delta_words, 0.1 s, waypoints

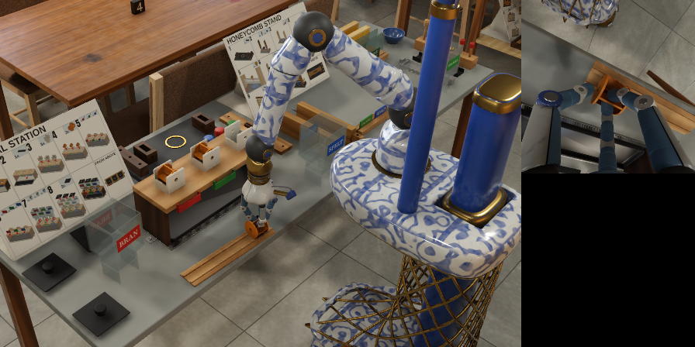R 9 1286 1423, -1 100 1, -72 0 -70, 16, tips 0 -31 147, 8 2 146, -7 2 145. Base. Camera 1342, 1 62 79, 100 -1 0

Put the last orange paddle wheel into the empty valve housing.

R right 0 tipaway 0 close 16t500500500i491497495m509497495 B500500500
